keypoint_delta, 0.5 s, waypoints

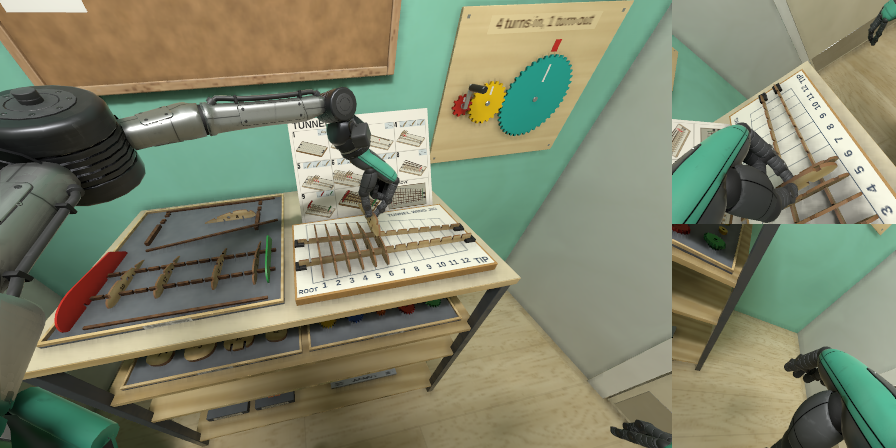R 479 569 21, 0 100 0, 26 0 96, 96, tips 15 -12 123, 21 106 124, 4 106 125, -13 107 122, -28 104 102. L 69 291 398, -15 98 -14, -96 -17 -21, 0, tips 16 -39 124, 17 -54 125, 6 -45 64, -10 -42 57, -22 -41 52. Base. Head 15 30. Camera 1280, -3 63 78, 100 4 0

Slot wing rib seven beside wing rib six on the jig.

R500500500t500500500i500500500r500500500 L554550506501501501501501501t501496499i501505498m500500501r500500500l500500500 B500500500
